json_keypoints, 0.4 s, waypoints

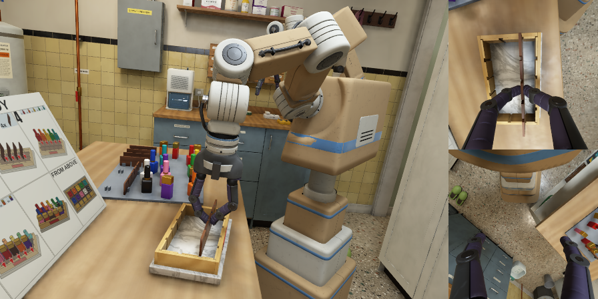R 279 50 1140, 0 0 -100, 0 100 0, 126, tips 0 -74 146, 0 74 147. L -61 686 930, 8 -3 -100, -80 -59 -5, 0, tips 0 6 145, 0 -8 146. Base. Camera -418 1071 1223, 64 -72 -27, -73 -68 10
{"right": {"points": [279.0, 50.4, 1259.7, 278.8, -22.9, 1139.9, 278.8, 123.2, 1139.6], "thumb": [0.0, -74.4, 146.1], "index": [0.0, 73.6, 146.7]}, "left": {"points": [-70.8, 689.4, 1049.1, -69.3, 679.7, 929.1, -53.3, 691.6, 930.0], "thumb": [0.0, 5.5, 145.0], "index": [0.0, -8.2, 145.6]}, "base": [0.0, 0.0, 0.000]}

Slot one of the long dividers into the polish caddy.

{"right": {"points": [278.9, 50.4, 1259.7, 278.8, -22.8, 1139.8, 278.7, 123.3, 1139.6]}, "left": {"points": [-72.5, 691.9, 1040.8, -70.2, 681.1, 920.9, -54.0, 693.1, 921.9], "thumb": [0.0, -17.6, 130.9], "index": [0.0, 26.7, 122.5]}}
